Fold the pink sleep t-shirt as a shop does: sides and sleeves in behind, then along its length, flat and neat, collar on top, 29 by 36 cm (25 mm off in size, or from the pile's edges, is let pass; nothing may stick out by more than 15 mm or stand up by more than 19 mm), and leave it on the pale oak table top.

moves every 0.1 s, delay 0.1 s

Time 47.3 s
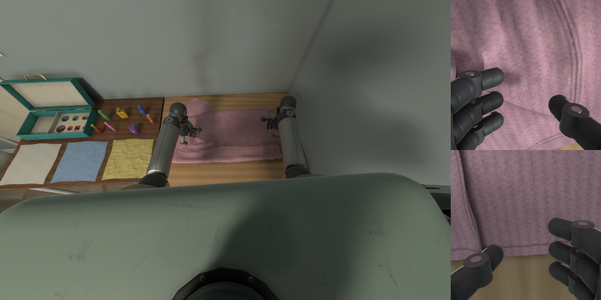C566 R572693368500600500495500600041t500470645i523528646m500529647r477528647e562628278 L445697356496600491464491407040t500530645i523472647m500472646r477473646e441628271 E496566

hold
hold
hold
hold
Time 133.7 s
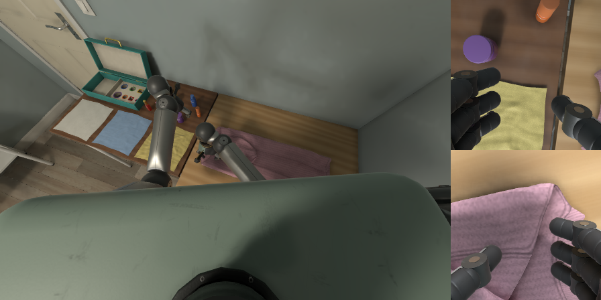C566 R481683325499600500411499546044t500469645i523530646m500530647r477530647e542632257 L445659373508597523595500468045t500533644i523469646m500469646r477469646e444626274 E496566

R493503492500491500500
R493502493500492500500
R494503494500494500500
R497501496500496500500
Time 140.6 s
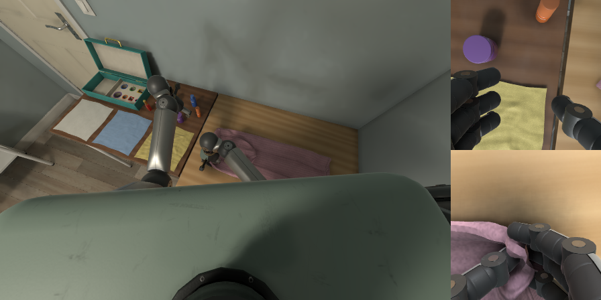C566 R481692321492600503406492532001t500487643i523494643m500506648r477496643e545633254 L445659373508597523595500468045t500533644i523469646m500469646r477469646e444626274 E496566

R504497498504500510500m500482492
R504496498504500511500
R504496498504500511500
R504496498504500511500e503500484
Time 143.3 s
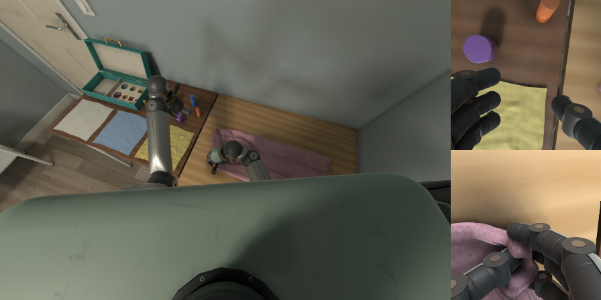C566 R484688320457589515416455529001t500489642i523494643m500507649r477495642e549634235 L445659373508597523595500468045t500533644i523469646m500469646r477469646e449627273 E496566

L507500499499500500500e504497506
L514501498498500501500
L518502498498500501500
L519503498498500501500
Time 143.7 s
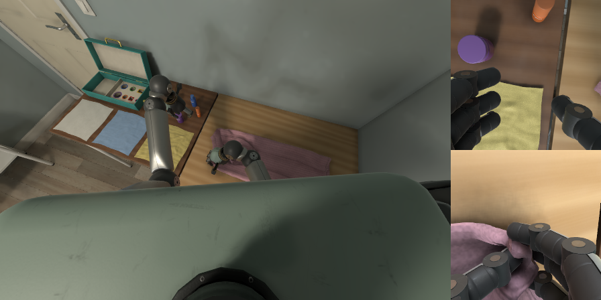C566 R484688320457589515416455529001t500489642i523494643m500507649r477495642e549634235 L448660373507597521595500468045t500533644i523469646m500469646r477469646e451626275 E496566

L521504498498500501500
L523505499497500501500
L525506499497500501500
L525506498497500501500
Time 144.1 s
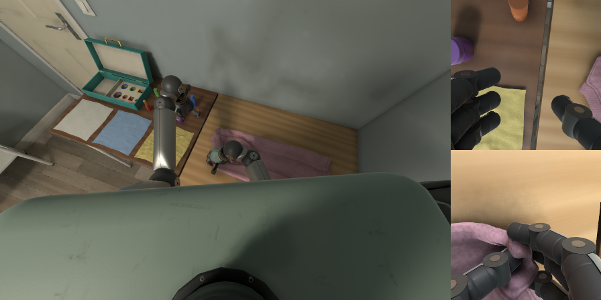C566 R484688321457589515416455529001t500489642i523494643m500507649r477495642e549634235 L457662372506598517595500468045t500533644i523469646m500469646r477469646e451625275 E496566

L525507498497501500500
L526508498497501500500
L527510498497500501500
L525510498497500501500
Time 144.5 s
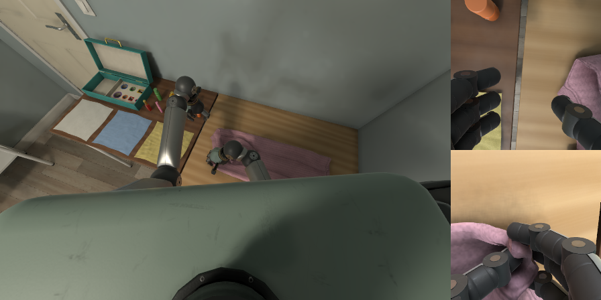C566 R484688320457589515416455529001t500489642i523494643m500507649r477495642e549634235 L468666372504599512594500467045t500533644i523469646m500469646r477469646e452624277 E496566

L525510497497500501500
L525511497497500501500
L524512498497500501500
L522512498498500501500
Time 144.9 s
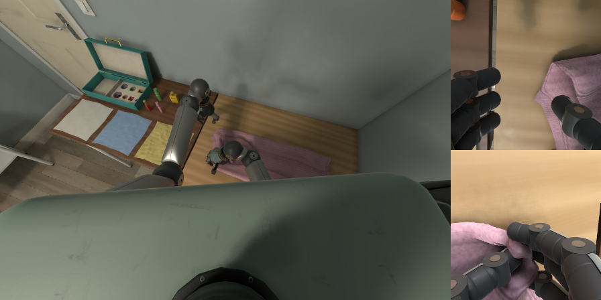C566 R484688320457589515416455529001t500489642i523494643m500507649r477495642e549634235 L479671371502600507595500468045t500533644i523469646m500469646r477469646e454622280 E496566

L520513498498500501500
L520514498497500500500
L518513498497500500500
L516513498
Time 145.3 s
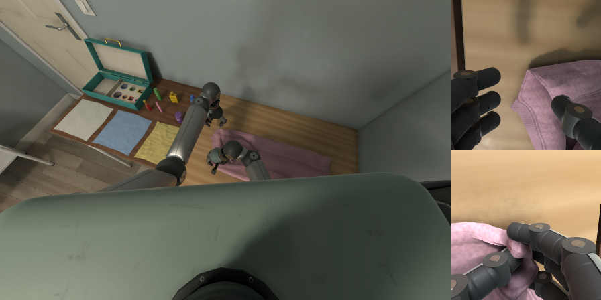C566 R484688320457589515416455529001t500489642i523494643m500507649r477495642e549634235 L489678370501600502595500468045t500533644i523469646m500469646r477469646e458619284 E496566

L514511498499500501500
L512510498
L508506498499500500500e502493508
hold
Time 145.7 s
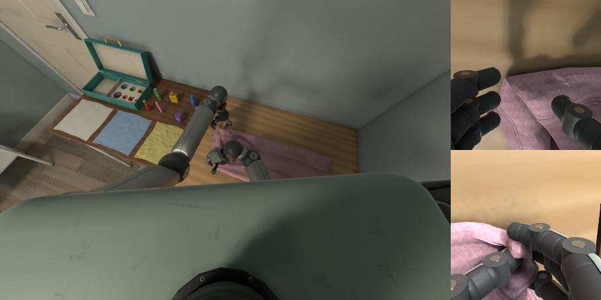C566 R484688320457589515416455529001t500489642i523494643m500507649r477495642e549634235 L494683370500600501595501468045t500533644i523469646m500469646r477469646e460617286 E496566

hold
hold
hold
hold
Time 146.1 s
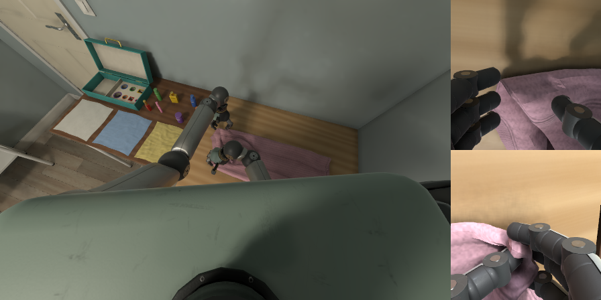C566 R484688320457589515416455529001t500489642i523494643m500507649r477495642e549634235 L495683370500600500595500468045t500533644i523469646m500469646r477469646e460616287 E496566

L499499499
hold
L499499499
L499499499
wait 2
L500503497
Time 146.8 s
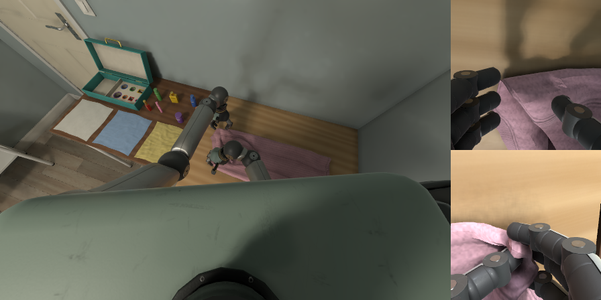C566 R484688320457589515416455529001t500489642i523494643m500507649r477495642e549634235 L495683370500600500595500468045t500533644i523469646m500469646r477469646e460616287 E496566

L500506494
L500507493
L501506494
L500506494
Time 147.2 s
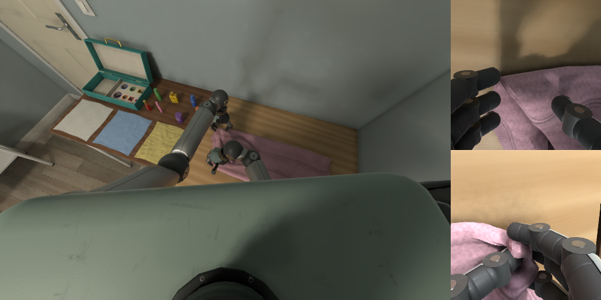C566 R484688320457589515416455529001t500489642i523494643m500507649r477495642e549634235 L495686368500600500595500468045t500533644i523469646m500469646r477469646e459617286 E496566

L500507494
L500507496
L500506498
L500507499
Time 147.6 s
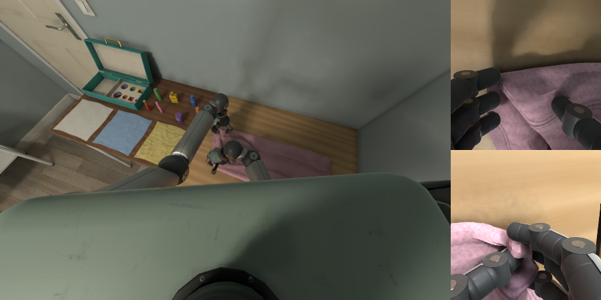C566 R484688320457589515416455529001t500489642i523494643m500507649r477495642e549634235 L495690366500600500595500468045t500533644i523469646m500469646r477469646e459618285 E496566

L500508499
L499507499
L499505499
L500503499
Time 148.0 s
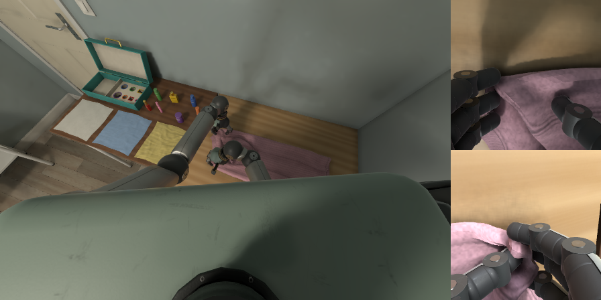C566 R484688320457589515416455529001t500489642i523494643m500507649r477495642e549634235 L495693366500600500595500468046t500533644i523469646m500469646r477469646e459618286 E496566

L500501499t500500501
hold
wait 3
L501501498t500497500i500503500m500503500r500503500
Lt500495500i500505500m500505500r500505500
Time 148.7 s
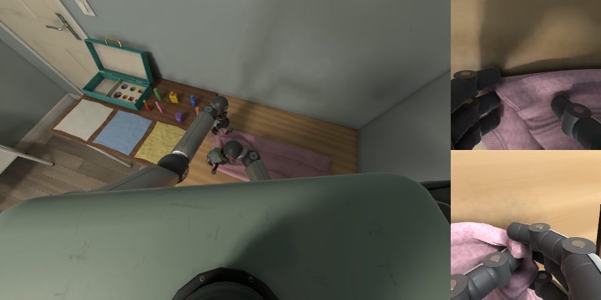C566 R484688321457589515416455529001t500489642i523494643m500507649r477495642e549634235 L495693366500600500595500468045t500532645i523469646m500469646r477469646e459618286 E496566

L502501498
L502501498t500495500i500505500m500504500r500505500
L502501498t500495500i500505500m500504500r500505500
Lt500495500m500504500
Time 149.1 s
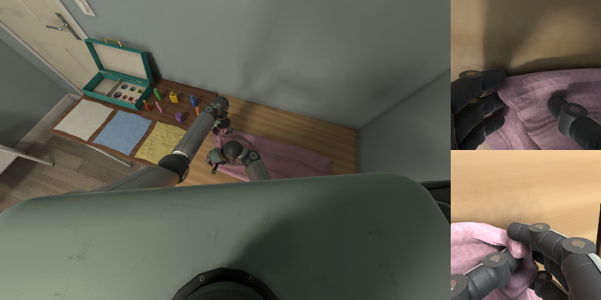C566 R484688321457589515416455529001t500489642i523494643m500507649r477495642e549634235 L496693366500600500595500467037t500529645i523474646m500474646r477474646e459618286 E496566

L501501498i500505500m500504500r500505500
L502501498t500496500i500505500m500504500r500505500
Lt500496500m500504500
L501501498t500496500i500505500m500504500r500505500
